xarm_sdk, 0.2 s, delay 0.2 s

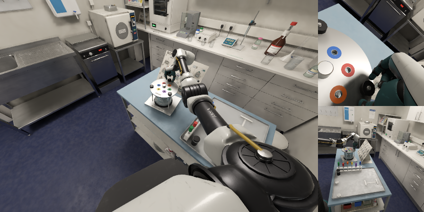R 658 -407 181, -1 0 -100, 90 43 0, 26, tips 15 19 124, 15 75 125, 7 44 74, -10 41 66, -22 39 60. Base. Head -25 50. Camera 63 -38 688, 58 -27 -77, -42 -91 0
arm.set_servo_cartesian([658.2, -406.9, 180.7, -179.8, -0.2, 115.4])
arm.set_gripper_position(228)
arm.move_thumb(15.4, 18.7, 124.2)
arm.move_index(15.2, 75.0, 125.3)
arm.move_middle(6.6, 43.8, 74.5)
arm.move_ring(-10.1, 40.6, 65.9)
arm.move_little(-21.6, 38.7, 59.5)
base.move(0.0, 0.0, 0.0)
head.move(-25.0, 49.9)

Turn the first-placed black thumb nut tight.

arm.set_servo_cartesian([658.0, -406.6, 181.0, -179.7, -0.2, 115.3])
arm.set_gripper_position(171)
arm.move_thumb(15.4, 22.7, 124.2)
arm.move_index(15.3, 70.1, 125.3)
arm.move_middle(6.6, 43.8, 73.7)
arm.move_little(-21.1, 39.1, 59.2)
head.move(-24.9, 49.9)
